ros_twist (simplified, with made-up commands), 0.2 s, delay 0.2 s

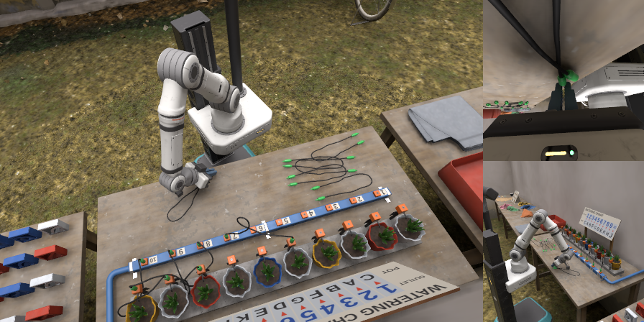R 272 -207 22, -14 70 -70, -98 -20 -1, 4. Base. Camera 802 -364 969, -45 26 -85, 56 83 -5

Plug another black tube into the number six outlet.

twist: {linear: {x: 0.013, y: 0.009, z: -0.007}, angular: {x: 0.00, y: 0.00, z: -0.03}}
gripper: {position: 0.000}
cmd_vel: {linear: {x: 0.000, y: 0.000}, angular: {z: 0.00}}
